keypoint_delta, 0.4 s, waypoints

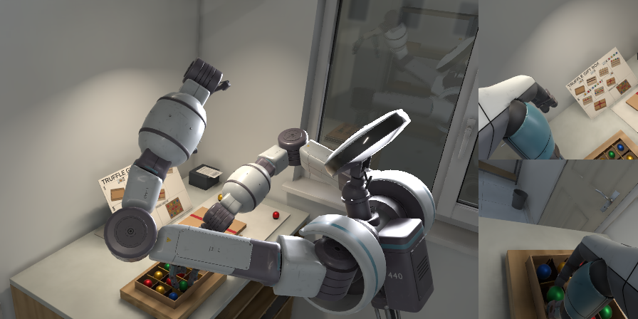R -113 1035 1226, -1 100 -5, -95 -2 -31, 13, tips 21 34 153, 23 80 155, 9 54 84. L -149 536 1265, 0 100 0, 77 0 -63, 119, tips 21 14 152, 30 -130 154, 6 -130 154. Base. Camera 1971, 3 42 91, 100 -7 0

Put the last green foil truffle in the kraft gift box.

R499500502505501498496500495t500499500i500501500m500500500 L500500499500500501500499500 B499500500
